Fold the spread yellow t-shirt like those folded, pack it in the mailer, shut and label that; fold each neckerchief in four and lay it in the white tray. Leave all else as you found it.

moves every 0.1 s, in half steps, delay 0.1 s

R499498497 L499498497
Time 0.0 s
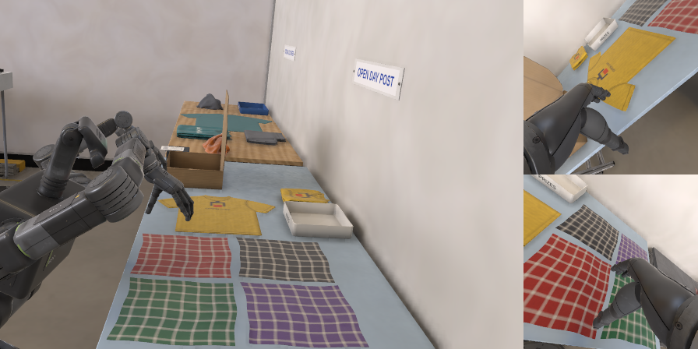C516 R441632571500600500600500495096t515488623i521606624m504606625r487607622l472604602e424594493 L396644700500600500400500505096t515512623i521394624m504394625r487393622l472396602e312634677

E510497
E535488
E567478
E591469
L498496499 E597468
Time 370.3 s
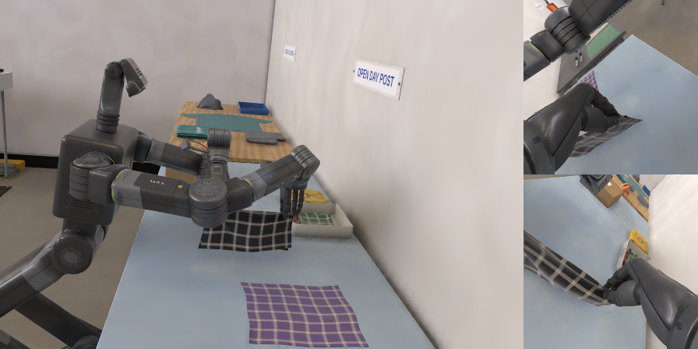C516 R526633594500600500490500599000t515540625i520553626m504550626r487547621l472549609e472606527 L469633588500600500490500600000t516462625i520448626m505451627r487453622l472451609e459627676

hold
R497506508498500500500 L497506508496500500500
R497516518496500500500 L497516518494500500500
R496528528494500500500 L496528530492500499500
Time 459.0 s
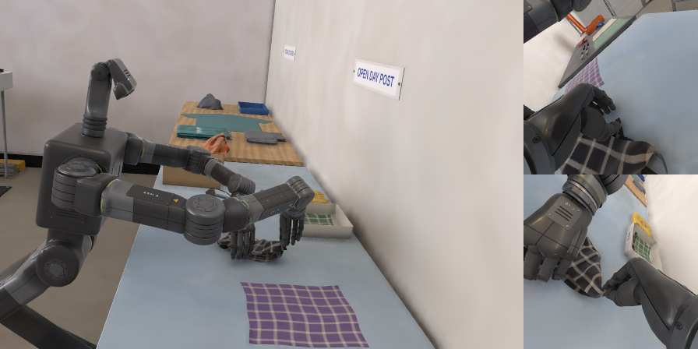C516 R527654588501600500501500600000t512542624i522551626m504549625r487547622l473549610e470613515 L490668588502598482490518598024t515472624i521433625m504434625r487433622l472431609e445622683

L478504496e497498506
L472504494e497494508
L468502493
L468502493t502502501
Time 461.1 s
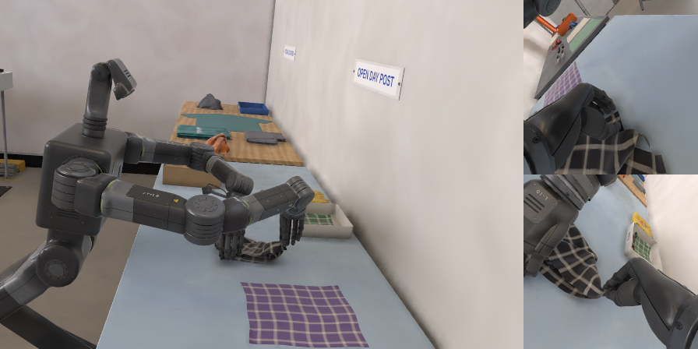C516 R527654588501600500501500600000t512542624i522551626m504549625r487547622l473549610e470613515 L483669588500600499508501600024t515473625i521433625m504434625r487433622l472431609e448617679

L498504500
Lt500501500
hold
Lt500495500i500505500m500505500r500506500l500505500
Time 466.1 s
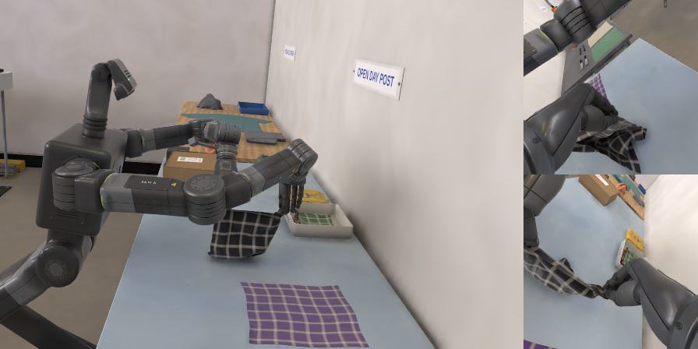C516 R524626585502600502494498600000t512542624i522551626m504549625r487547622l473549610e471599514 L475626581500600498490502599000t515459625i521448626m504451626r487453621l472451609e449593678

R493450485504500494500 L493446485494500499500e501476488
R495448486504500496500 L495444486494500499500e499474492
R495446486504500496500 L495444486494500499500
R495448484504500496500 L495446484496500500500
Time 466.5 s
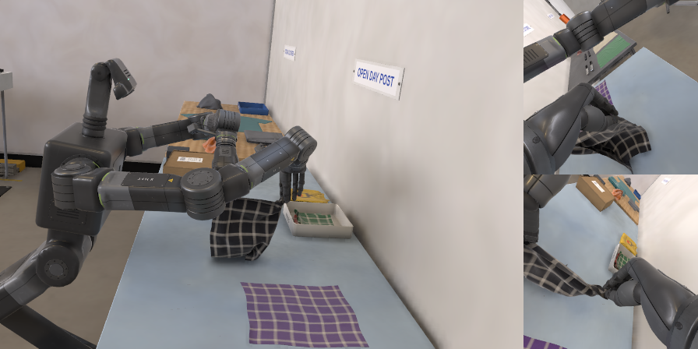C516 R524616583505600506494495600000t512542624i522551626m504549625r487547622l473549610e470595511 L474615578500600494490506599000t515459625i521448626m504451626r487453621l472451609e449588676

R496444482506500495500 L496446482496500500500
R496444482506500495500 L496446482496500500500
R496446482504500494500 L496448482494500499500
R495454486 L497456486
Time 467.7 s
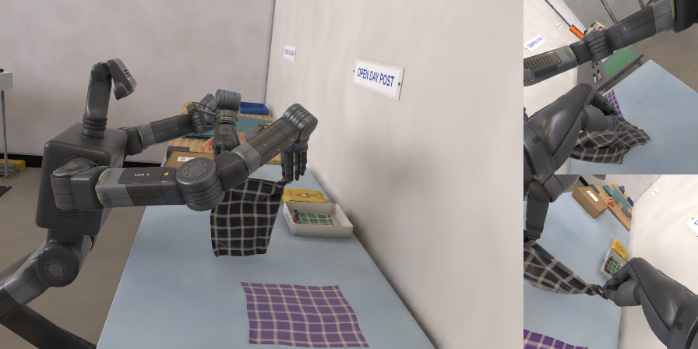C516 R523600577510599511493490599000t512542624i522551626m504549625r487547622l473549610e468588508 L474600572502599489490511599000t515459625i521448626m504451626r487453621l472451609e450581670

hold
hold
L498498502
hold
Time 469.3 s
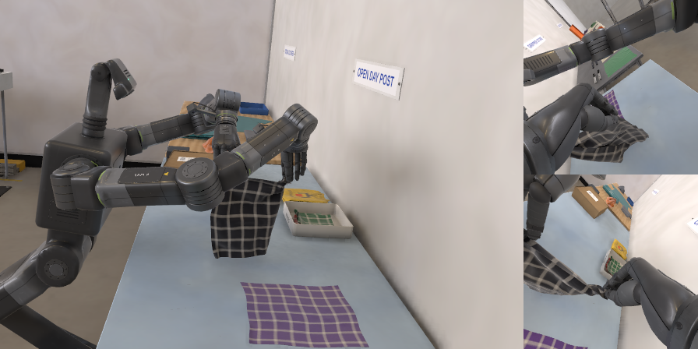C516 R523600577510599511493490599000t512542624i522551626m504549625r487547622l473549610e468588508 L474600573502599489490511599000t515459625i521448626m504451626r487453621l472451609e450581670

hold
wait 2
R498496504502508500500 L498498504
R497496506502516504500 L497498506e497500506
R497496510503524506500e495496488 L497498510498500500500e497498512
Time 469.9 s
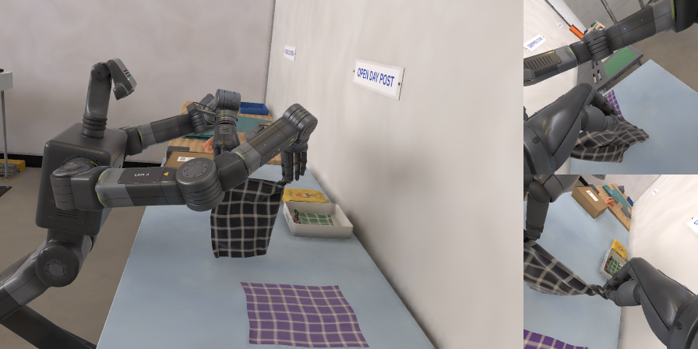C516 R523600577510599511495489599000t512542624i522551626m504549625r487547622l473549610e468589508 L474600573502599489490511599000t515459625i521448626m504451626r487453621l472451609e450581671

R497496512503528508500e493494485 L497496512
R497496514505530508500 L497496514498500500500
R497498514505532508500 L497498514
R499498512505532508500 L499498514498500500500
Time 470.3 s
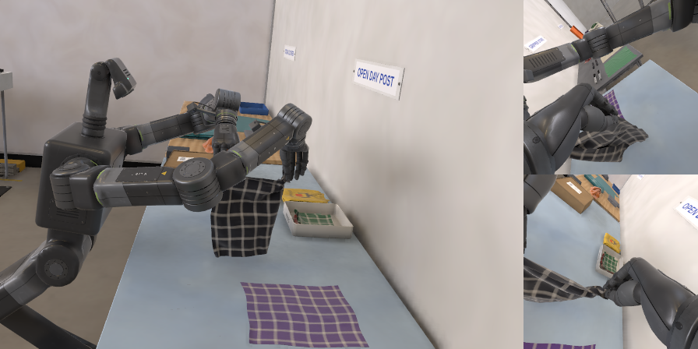C516 R523599579506599512514487598000t512542624i522551626m504549625r487547622l473549610e467588505 L474600575502599488490512599000t515459625i521448626m504451626r487453621l472451609e449581673

R499496512505532508500 L499496514498500500500
R499496512505532508500 L499496514498500500500
R497496512505532508500 L497496514498500500500
R497498512505532508500 L497498514496500500500
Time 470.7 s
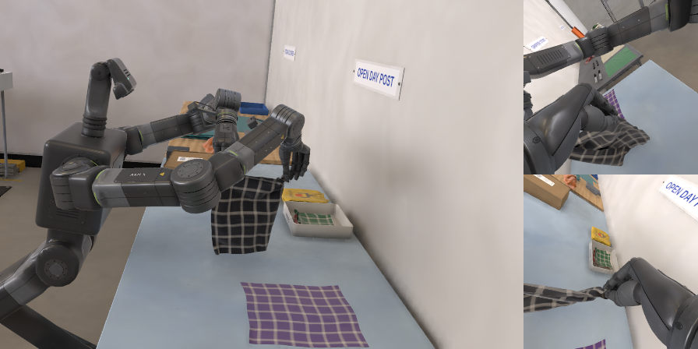C516 R523599582503599514536486592000t512542624i522551626m504549625r487547622l473549610e466588502 L474599577502599487490513599000t515459625i521448626m504451626r487453621l472451609e448582675

R497498512505532508500 L497498514
R497498512507530509500e495488492 L499498514496502500500
R497498512509530509500 L499498514
R499498512509532509500 L499500514496502500500
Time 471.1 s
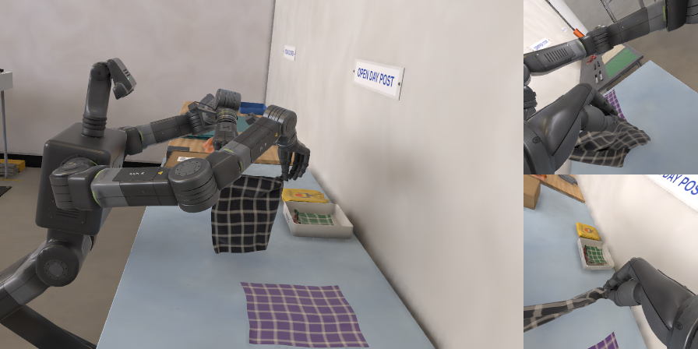C516 R523599584500598518556485582000t512542624i522551626m504549625r487547622l473549610e465586500 L474599580502599485491515598000t515459625i521448626m504451626r487453621l472451609e447584678

R499496512509532509500 L497498514496502500500
R497498512507530507500 L497498514496502500500
R497498512507530507500 L499496514496502500500
R497498512509532509500 L499498512496502500500
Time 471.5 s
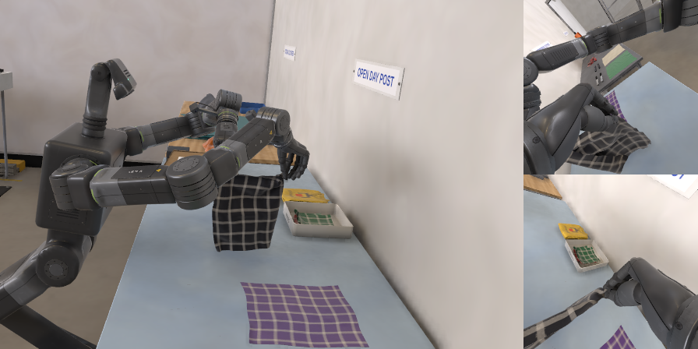C516 R523599587499597524573484567000t512542624i522551626m504549625r487547622l473549610e464585499 L474599583502598482492518598000t515459625i521448626m504451626r487453621l472451609e446586681

R499498510509532509500 L499498512496502500500
R497498510507524507500 L497498510
R497498506504518504500 L497498508498502500500
hold
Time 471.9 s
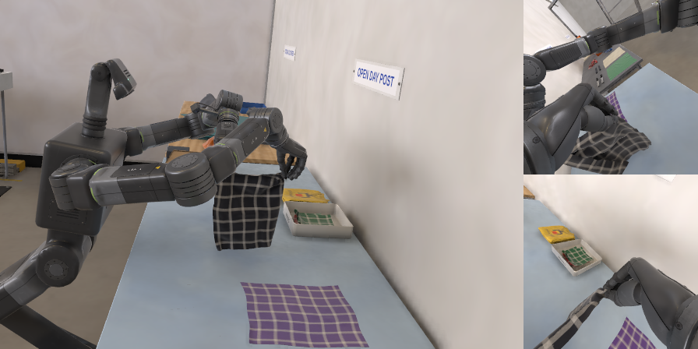C516 R523599589499596530586486550000t512542624i522551626m504549625r487547622l473549610e464583499 L474599585502598480493520598000t515459625i521448626m504451626r487453621l472451609e445588683

hold
hold
hold
hold
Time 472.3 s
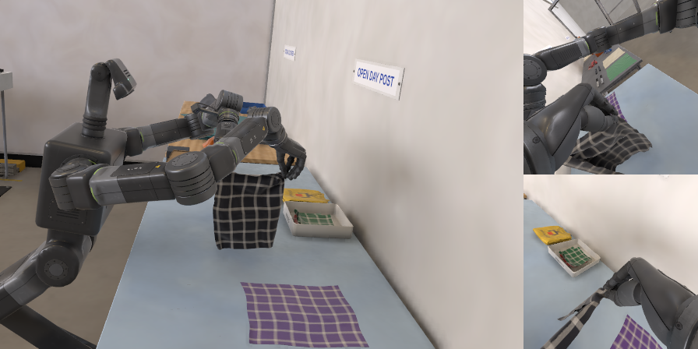C516 R523599589499595530588486546000t512542624i522551626m504549625r487547622l473549610e464583499 L474599585501598479494521598000t515459625i521448626m504451626r487453621l472451609e445588683

hold
hold
hold
hold
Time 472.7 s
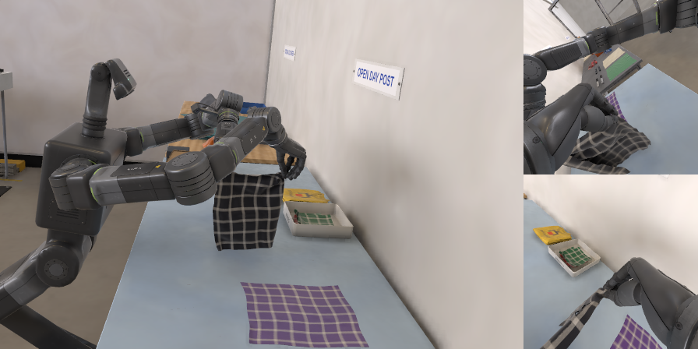C516 R523599589499595530588486546000t512542624i522551626m504549625r487547622l473549610e464583499 L474599585501598479494521598000t515459625i521448626m504451626r487453621l472451609e445588683

hold
hold
hold
hold
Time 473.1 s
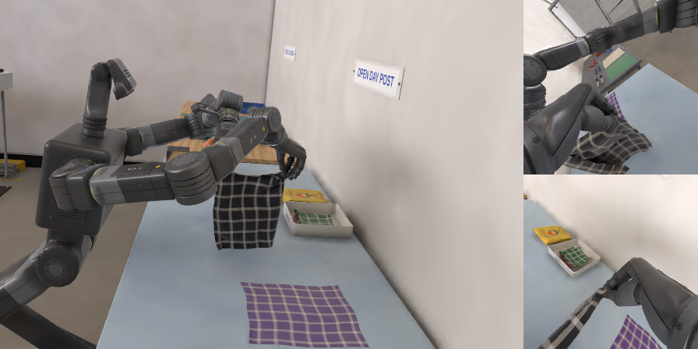C516 R523599589499595530588486546000t512542624i522551626m504549625r487547622l473549610e464583499 L474599585501598479494521598000t515459625i521448626m504451626r487453621l472451609e445588683

hold
hold
hold
hold
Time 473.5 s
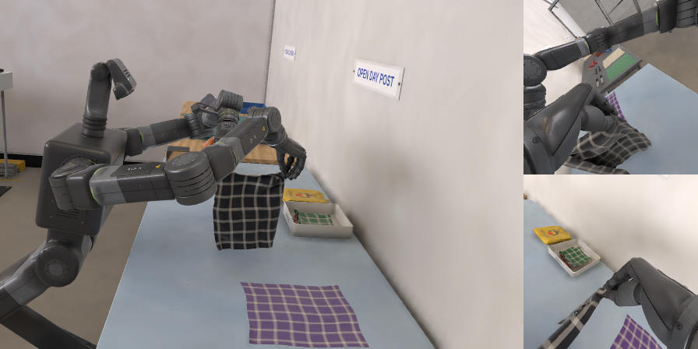C516 R523599589499595530588486546000t512542624i522551626m504549625r487547622l473549610e464583499 L474599585501598479494521598000t515459625i521448626m504451626r487453621l472451609e445588683

hold
R494496518 L497496516
R493492536 L493494534e484502525
R491490557e511484541 L491492555e473504540
R490490567e510480551 L488490569
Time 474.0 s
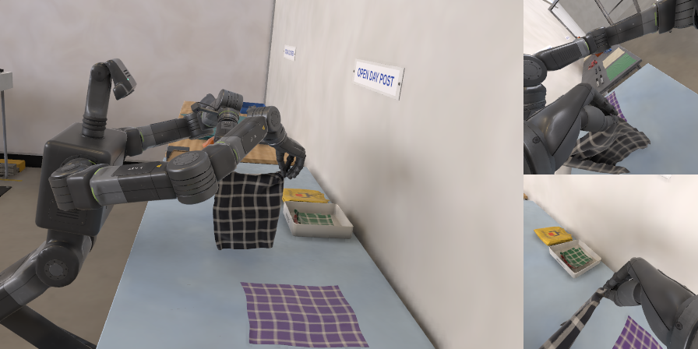C516 R522599592499595530588486546000t512542624i522551626m504549625r487547622l473549610e464582501 L474599588502598479494521598000t515459625i521448626m504451626r487453621l472451609e444589685

R490492575 L488490575
R490492575 L488492575
R490494573 L490496573
R490494571 L490496571
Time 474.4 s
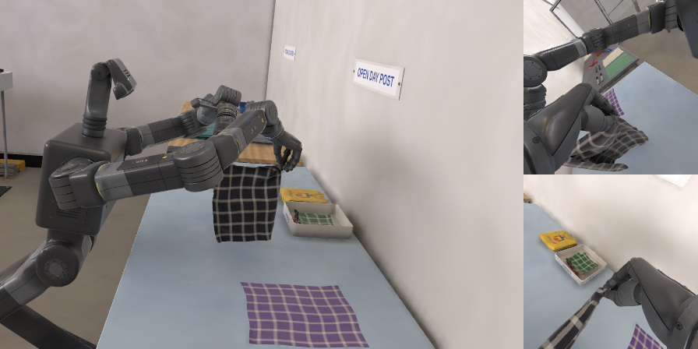C516 R521598607499595530588487546000t512542624i522551626m504549625r487547622l473549610e466579513 L471598602502598479494521598000t515459625i521448626m504451626r487453621l472451609e436591694

R490496571 L490496571
R492498574 L492498572e459508537
R492500574 L492500572502500500500
R492502572e494494568 L492502572504500500500
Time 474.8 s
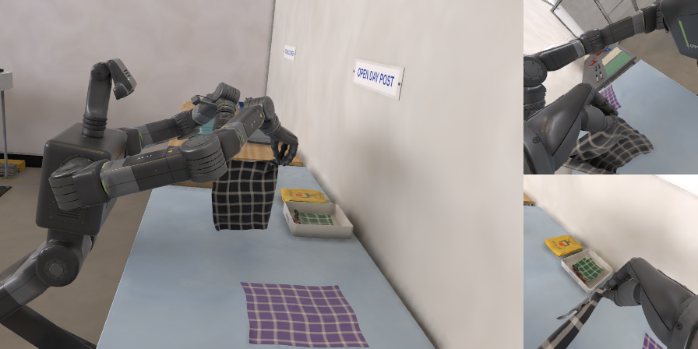C516 R519597622499595530588487546000t512542624i522551626m504549625r487547622l473549610e467577526 L470597617502598479494521598000t515459625i521448626m504451626r487453621l472451609e428594702

R492504572e492494570 L492504572504500500500
R492504570 L494504570504500500500
R493504556 L493504556504500500500
R495502538 L495502538
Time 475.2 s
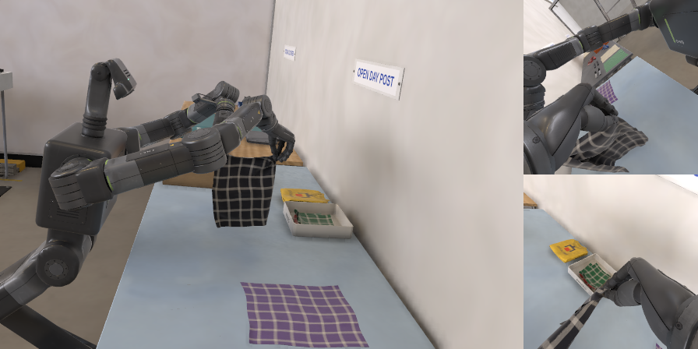C516 R518598637499595530588487546000t512542624i522551626m504549625r487547622l473549610e466576540 L468598632502598481494519598000t515459625i521448626m504451626r487453621l472451609e420595708

R497500516 L497500516
R498500502 L498500502502500500500
R499510494 L499510494504500500500
R499522488 L499522488504500500500
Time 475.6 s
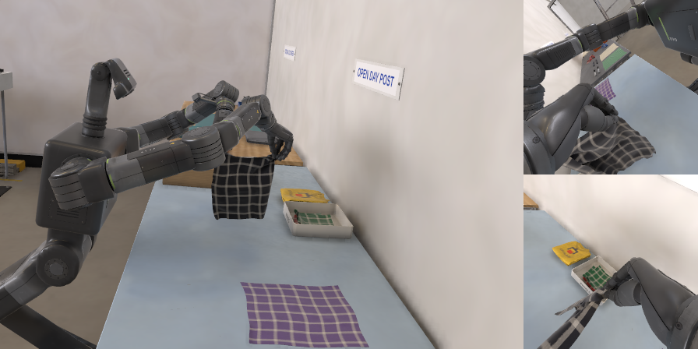C516 R517599642499595530588486546000t512542624i522551626m504549625r487547622l473549610e465577545 L468599637501598482494518598000t515459625i521448626m504451626r487453621l472451609e418596710

R500536482502500500500 L500536480504500500500
R500542474 L500542474506500501500
R501546468 L501546468508500501500
R499544464e509514461 L501544464508500501500
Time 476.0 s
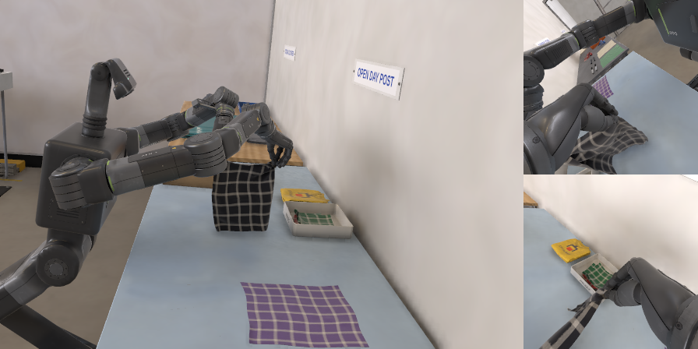C516 R517606639499595531588486546000t512542624i522551626m504549625r487547622l473549610e467580541 L468606635501599485494515599000t515459625i521448626m504451626r487453621l472451609e418598709

R499542462e508514458 L499542460508500499500
R499538462 L499538460508500499500e517500489
R502538458 L500538458508500501500
R502538456 L502538456508500501500
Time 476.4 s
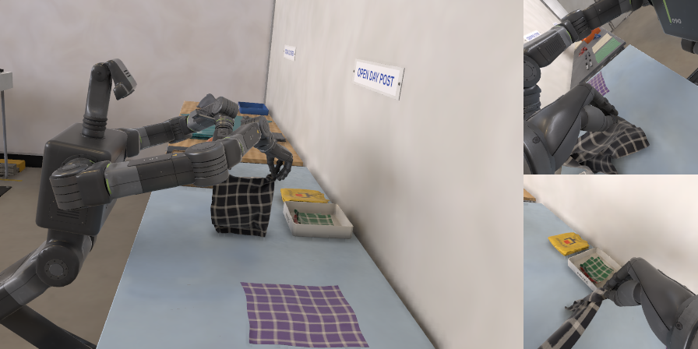C516 R518615632499595531588486546000t512542624i522551626m504549625r487547622l473549610e469584532 L468615628501600491494509599000t515459625i521448626m504451626r487453621l472451609e422600707

R502538456 L502538454508500501500
R502538458 L502538454508500499500
R502538458 L502536456508500499500
R500538458 L502538458510500499500
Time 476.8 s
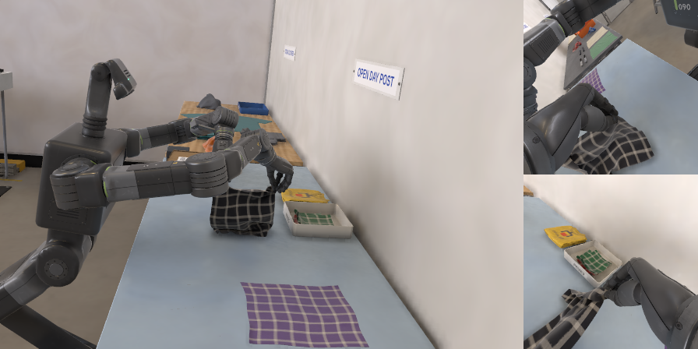C516 R519623624499595531588486546000t512542624i522551626m504549625r487547622l473549610e470588523 L469623619500600497494503600000t515459625i521448626m504451626r487453621l472451609e428600703

R502536458 L502538458510500501500
R502538456 L500538456508500501500
R502538456 L500536454508500501500
R500538456e495516463 L500536454508500499500e531500469
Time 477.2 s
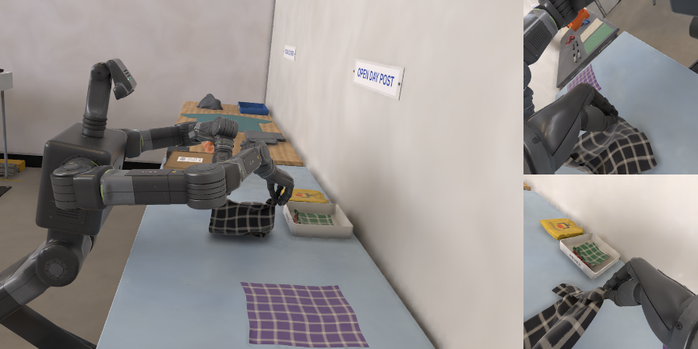C516 R520631616499595531588486546000t512542624i522551626m504549625r487547622l473549610e470593515 L470631611500600503494497600000t515459625i521448626m504451626r487453621l472451609e434601698

R502536458 L502536454508500499500e531498467
R502536456 L502536456508500499500
R502536456 L502538456508500501500
R502536456 L502538456508500501500
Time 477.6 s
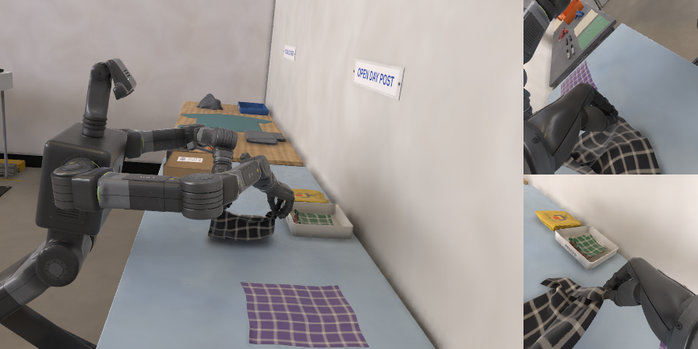C516 R520639608499595531588486546000t512542624i522551626m504549625r487547622l473549610e469596508 L471639603499600509494491599000t515459625i521448626m504451626r487453621l472451609e441602691

R502536458 L502536456508500499500
R502536458 L502536458508500499500
R502534458 L502536458506500499500
R500536458 L502536456506498501500
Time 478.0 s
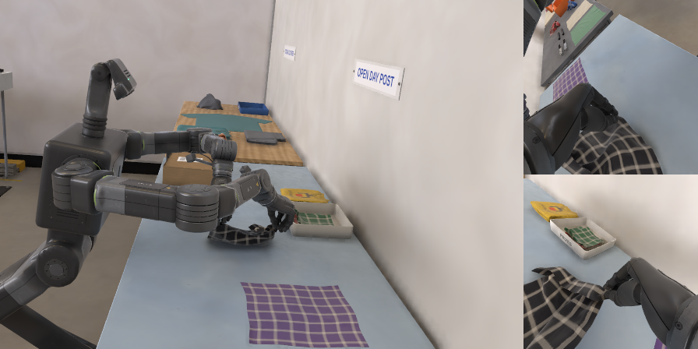C516 R521646599499595531588486546000t512542624i522551626m504549625r487547622l473549610e467601501 L472647594499599515494485599000t515459625i521448626m504451626r487453621l472451609e447603683

R502536458e488514471 L502536456506500501500
R502534456 L502534454508500501500
R502532456 L502534456506500499500
R502534456 L502532454504500498500e520506452
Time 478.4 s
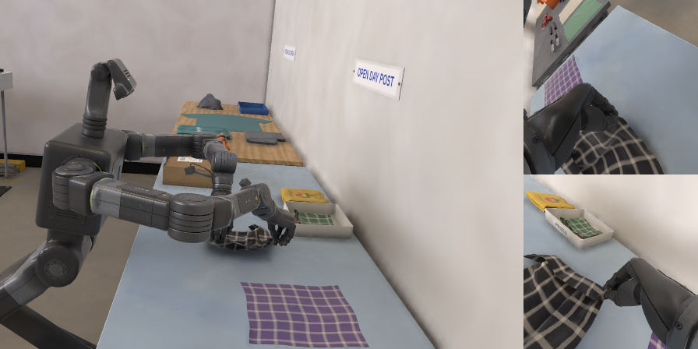C516 R522654591499595531588486546000t512542624i522551626m504549625r487547622l473549610e465604494 L473654586498598519494481598000t515459625i521448626m504451626r487453621l472451609e452606674

R502534456 L500532456504500498500
R502532454 L502530456
R502530454 L502532454502500500500
R502528456 L502530456502500500500t502482493
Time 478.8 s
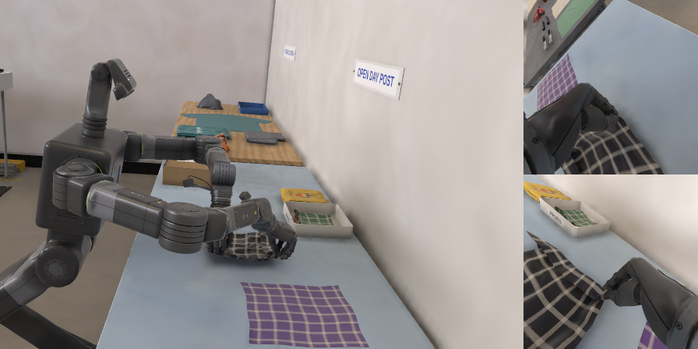C516 R523661581499595531588486546000t512542624i522551626m504549625r487547622l473549610e462608488 L474661576499597523494477597000t515459625i521448626m504451626r487453621l472451609e456607664

R501522464 L501524464
R500516474 L500514474
L499506488
R498500498
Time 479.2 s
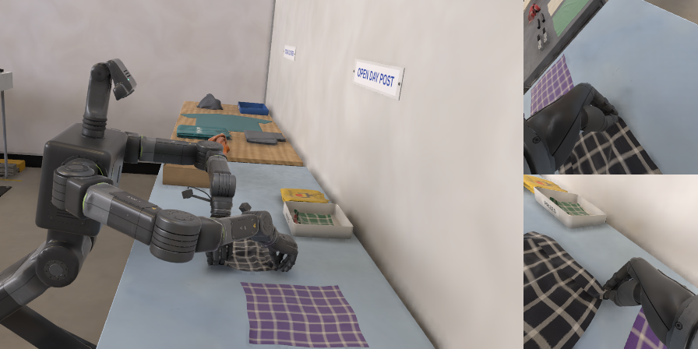C516 R524666574499595531588486546000t512542624i522551626m504549625r487547622l473549610e459610483 L475666569498597524494476597000t515459625i521448626m504451626r487453621l472451609e458610656

hold
hold
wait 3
R500496504 L500498504
hold
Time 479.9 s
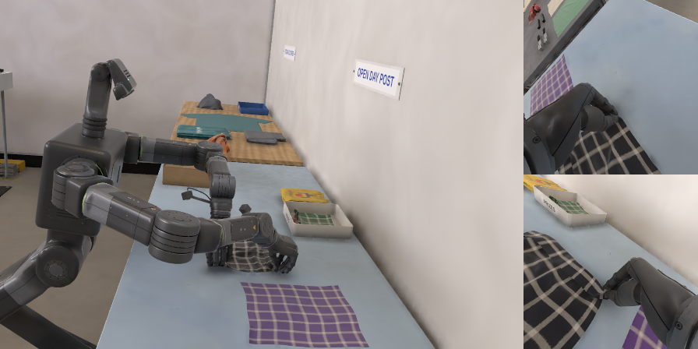C516 R524667573499595531588486546000t512542624i522551626m504549625r487547622l473549610e459610483 L474667568499597524494476597000t515459625i521448626m504451626r487453621l472451609e458610656

hold
R498498502
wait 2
Rt504514494i498490496m500498498r500502500l499501500 Lt502485494i500510496m500503498r500498501l500498500
Rt503503498i499502500m500505500r500508500l498507500 Lt501498498i500497500m500494499r500491501l499493501
Rt503491500i500511500m500512501r499515500l498515500 Lt500512499i500488500m500488500r500480502l499482501
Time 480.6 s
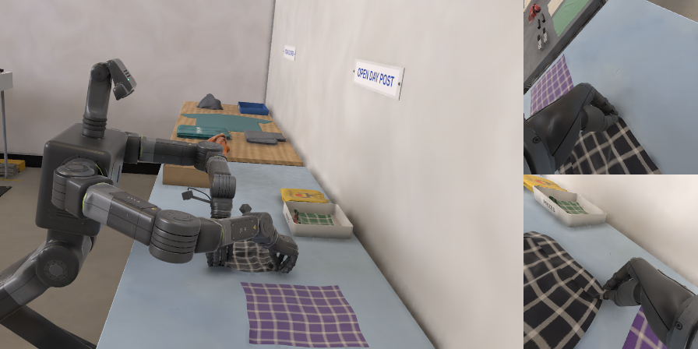C516 R524666573499595531588486546000t512542624i521551626m504549625r487547622l473549610e459610483 L475667568499597524494476597000t515458625i521447626m504450626r487453621l472451609e458610656

Rt503488500i500515500m500517502r500516500l500514500 Lt500518500i499484500m501485500r500481500l500483500
Rt503487500i500512498m500511500 Li500485499m500486500l501489499
Rt501493500i500507499l501506500 Li500493499r501495499l501493499
Rt500498500i500502500
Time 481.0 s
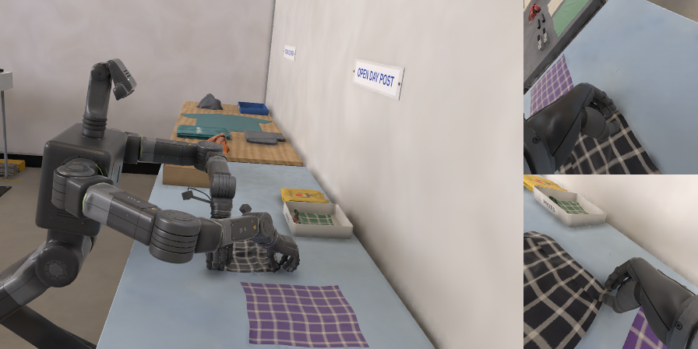C516 R524667573499595531588486546018t515530624i521563625m504565626r487564622l471564610e459610483 L475667568499597524494476597025t515473624i521432626m504435625r487432622l472433610e458610656

hold
Li500501500
hold
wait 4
R502500502496500500500 L498498498498500500500
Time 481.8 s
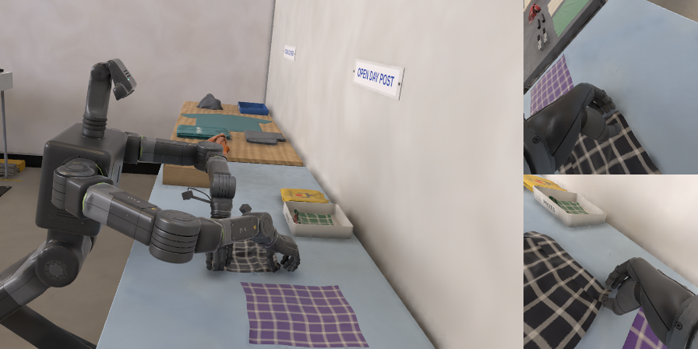C516 R524666573499595531588486546022t515528624i521565625m504565625r487566622l472568610e459610483 L475667568499597524494476597030t515476624i521431625m504431625r488431622l472429609e458610656

R508502503488502499500e512488519 L499500490490500499500
R520502504482502496500e520482530 L500504482480500498500
R532500507476504496500 L500504476474500498500
R543502508476502496500 L500502472474500500500
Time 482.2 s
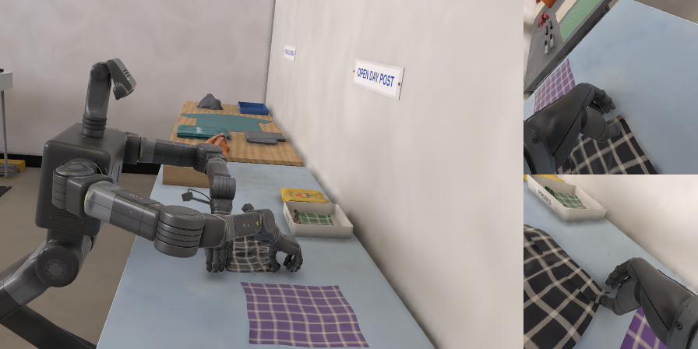C516 R527667573501597523588489546022t515528624i521565625m504565625r487566622l472568610e461608486 L475667565499599515494485599030t515476624i521431625m504431625r488431622l472428609e458612657

R553496509482502494500 L501498468478500500500
R548492506488498495500 L500494476484500499500
R528484506492492495500 L497486488490498499500
R503470510492484495500 L492470503494498499500e499486514
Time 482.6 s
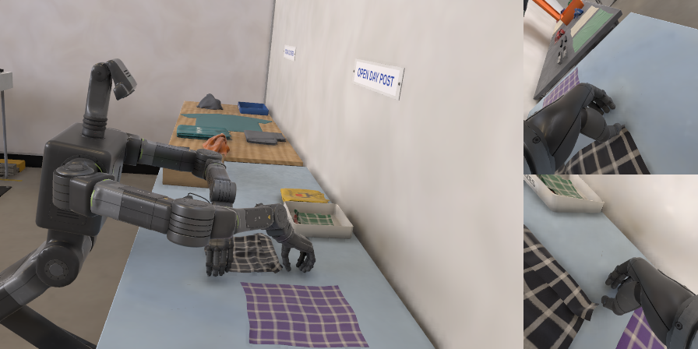C516 R537667574503599512588492548022t515528624i521565625m504565625r487566622l472568610e465607495 L475667559500600502494498600030t515476624i521431625m504431625r488431622l472428609e457618658

R485454513494480496500 L487452517498496500500e498472522
R476446518496476496500 L484442525e498466528
R472452518496476498500 L485446529500496500500
R472466520498476498500 L489460533
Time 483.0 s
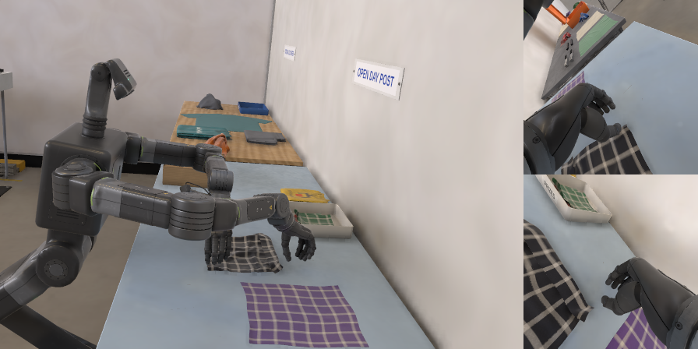C516 R534659577505599509580491560022t515528624i521565625m504565625r487566622l472568610e466603496 L473658562500600500491500600030t515476624i521431625m504431625r488431622l472428609e456613662

R474482520498478498500 L493474536498498500500
R474494520498480498500 L493484538
R472498520498482500500 L495488540496500500500
R472498520500482500500 L496490544
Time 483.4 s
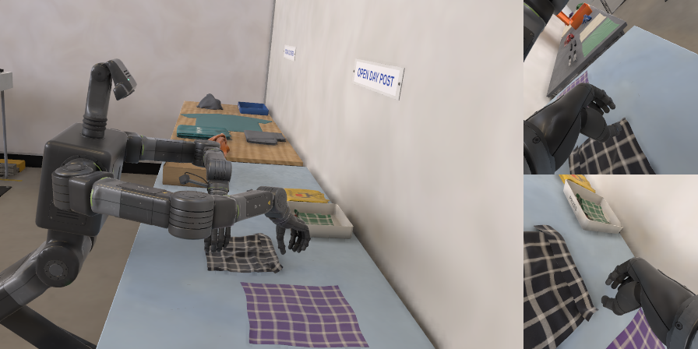C516 R529656580505600508570491571022t515528624i521565625m504565625r487566622l472568610e465602495 L472654569500600499490501600030t515476624i521431625m504431625r488431622l472428609e454611668

R472498520500480500500e502500504 L494490548496500500500
R472498520500480498500 L494490552
R470496522498480498500 L493492556496500500500
R468498523498482500500 L493494558
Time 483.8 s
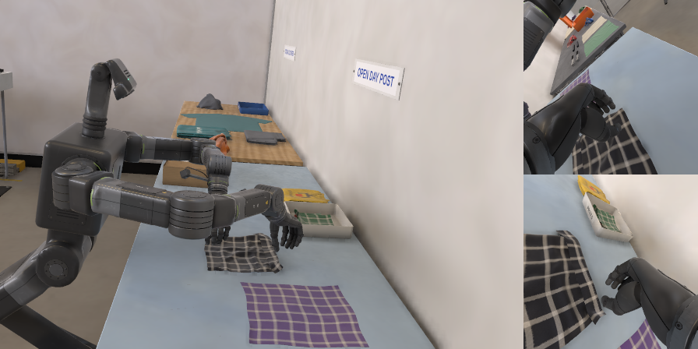C516 R524656584504600508559491580022t515528624i521565625m504565625r487566622l472568610e465602495 L471652579501600496490504599030t515476624i521431625m504431625r488431622l472428609e450612678

R468498523500482500500 L495494560498500500500e465500553
R468498523500482500500 L495494564498500500500e461498555
R468498523500480498500 L492496568e457502557
R470500522498482498500 L493498562498500500500e458506551
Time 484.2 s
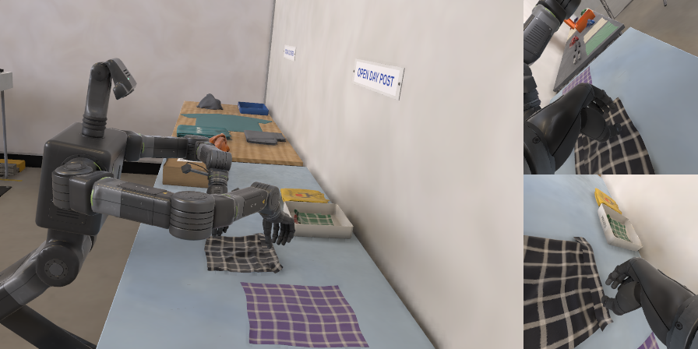C516 R518656589504600508549491587022t515528624i521565625m504565625r487566622l472568610e466603496 L470651591501600494490506599030t515476624i521431625m504431625r488431622l472428609e443612688

R477500516498486498500 L494498550498500500500e467504537
R485496511500492500500 L497498530e478502524
L497500512
R496496500 L498498502
